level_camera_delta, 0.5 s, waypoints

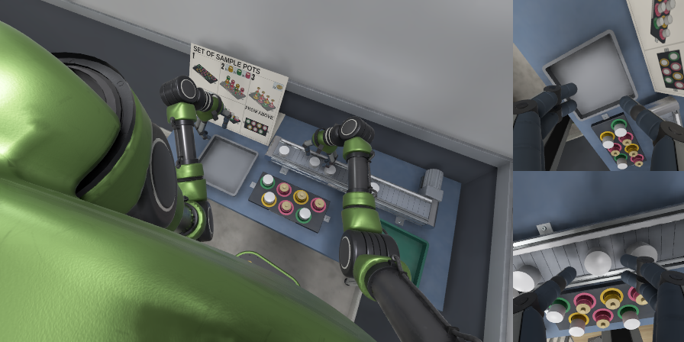R 228 814 437, 0 100 0, 84 0 -55, 55, tips 0 -37 146, 12 35 146, -12 36 146. L -147 725 501, 0 100 -1, 85 0 53, 53, tips 0 35 145, 12 -34 147, -12 -35 146. Base. Camera 928, 0 91 42, 100 0 0

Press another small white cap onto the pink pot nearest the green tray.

R498522500500500500490t500504500i500496500m500496500 L500500500500500500501t500500500i500499500m500499500 B500500500
